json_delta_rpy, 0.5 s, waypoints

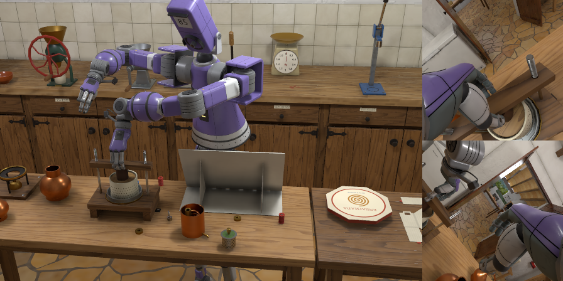R 429 -330 1191, 53 -4 -85, 69 61 40, 58, tips 15 10 124, 23 83 125, 6 83 125, -10 41 66. L 486 -88 1039, -11 -6 -99, -89 -44 12, 45, tips 16 -17 124, 21 -77 125, 4 -76 125, -12 -76 122. Base. Camera 1653 1230 1959, -72 -54 -43, -59 81 -2

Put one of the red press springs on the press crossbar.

{"right": {"position": {"x": -11.7, "y": 16.2, "z": -20.0}, "rotation": {"roll": -0.5, "pitch": 2.7, "yaw": 2.7}, "grip": 0.45, "thumb": {"thumb_x": 0.1, "thumb_y": 6.9, "thumb_z": 0.0}, "index": {"index_x": 0.0, "index_y": -4.0, "index_z": 0.0}, "middle": {"middle_x": 0.0, "middle_y": -3.0, "middle_z": 0.0}, "ring": {"ring_x": 0.0, "ring_y": 0.2, "ring_z": -1.1}}, "left": {"position": {"x": -2.9, "y": 4.0, "z": 25.0}, "rotation": {"roll": 0.1, "pitch": -0.3, "yaw": -0.2}, "grip": 0.51, "thumb": {"thumb_x": -0.9, "thumb_y": 2.8, "thumb_z": 0.0}, "index": {"index_x": 0.0, "index_y": -2.7, "index_z": 0.0}, "middle": {"middle_x": 0.0, "middle_y": -2.7, "middle_z": -0.1}, "ring": {"ring_x": 0.0, "ring_y": -3.3, "ring_z": 0.0}}, "base": {"forward": -0.1, "left": 0.1, "turn_left": 0.0}}
